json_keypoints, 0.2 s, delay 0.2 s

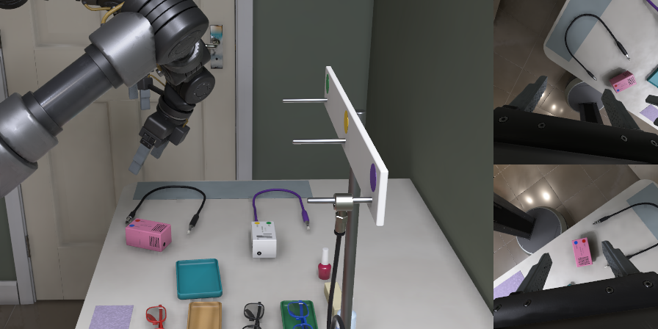R 502 -88 200, -23 44 -87, 89 46 0, 81. L 618 109 260, -1 -2 -100, -30 -95 2, 89. Camera -210 -1195 730, 61 69 -38, 75 -66 0
{"right": {"points": [529.6, -141.4, 304.0, 456.9, -111.4, 200.2, 546.8, -64.7, 200.1]}, "left": {"points": [620.2, 111.6, 379.5, 602.0, 57.4, 260.8, 634.9, 160.9, 258.2]}}

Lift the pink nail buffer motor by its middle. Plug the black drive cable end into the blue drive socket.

{"right": {"points": [529.9, -141.5, 285.0, 459.5, -110.0, 181.3, 544.8, -65.9, 181.2]}, "left": {"points": [614.5, 107.7, 356.6, 579.7, 88.3, 240.0, 631.4, 109.5, 234.6]}}
